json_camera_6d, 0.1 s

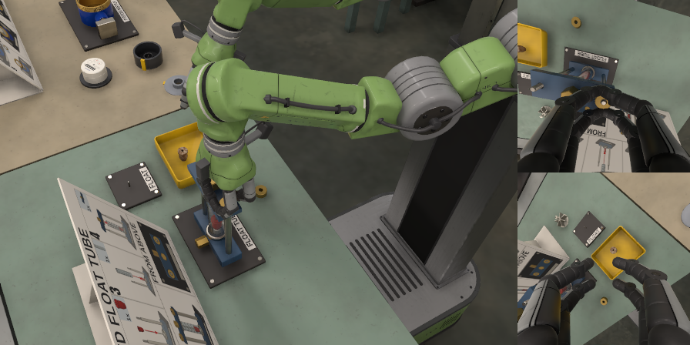R -120 -139 1090, -36 71 61, 23 -56 79, 26, tips 18 -21 146, 18 21 147, -18 21 146, -18 -21 146. L -53 48 927, -2 61 79, 64 61 -46, 0, tips 19 -1 142, 18 -5 147, -18 -4 146, -18 4 145. Base. Camera 962, 2 -61 -79
{"right": {"position": [-0.120, -0.139, 1.090], "rotation": [-0.904, -0.426, -0.043, 0.228, -0.564, 0.794], "gripper": 0.026, "thumb": [0.018, -0.021, 0.146], "index": [0.018, 0.021, 0.147], "middle": [-0.018, 0.021, 0.146], "ring": [-0.018, -0.021, 0.146]}, "left": {"position": [-0.053, 0.048, 0.927], "rotation": [0.767, -0.497, 0.406, 0.641, 0.615, -0.459], "gripper": 0.000, "thumb": [0.019, -0.001, 0.142], "index": [0.018, -0.005, 0.147], "middle": [-0.018, -0.004, 0.146], "ring": [-0.018, 0.004, 0.145]}, "base": [0.000, 0.000, 0.000]}

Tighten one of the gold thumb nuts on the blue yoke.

{"right": {"position": [-0.116, -0.134, 1.092], "rotation": [-0.908, -0.417, -0.036, 0.233, -0.574, 0.785], "gripper": 0.026, "thumb": [0.018, -0.021, 0.146], "index": [0.018, 0.021, 0.147], "middle": [-0.018, 0.022, 0.146], "ring": [-0.018, -0.021, 0.146]}, "left": {"position": [-0.053, 0.049, 0.927], "rotation": [0.980, -0.143, 0.138, 0.198, 0.777, -0.598], "gripper": 0.000, "thumb": [0.018, -0.029, 0.121], "index": [0.018, 0.042, 0.103], "middle": [-0.018, 0.042, 0.104], "ring": [-0.018, -0.042, 0.104]}, "base": [0.000, 0.000, 0.000]}
